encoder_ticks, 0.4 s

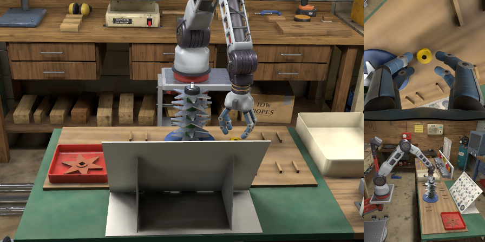R joints -11 35 103 0 42 -49, 823 112 72, 0 1 -100, 50 86 1, 45, tips 18 -31 147, 18 31 147, -18 30 147, -18 -31 146. Torso joints 422. Base. Camera 2215 -193 844, -88 7 -47, 7 100 3
1917,2445,3221,2053,2525,1494,45,18,-31,147,18,31,147,-18,30,147,-18,-31,146,422,0,0,2048

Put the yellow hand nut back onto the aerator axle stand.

1917,2448,3223,2053,2517,1493,46,18,-31,147,18,31,147,-18,30,147,-18,-31,147,422,0,0,2048
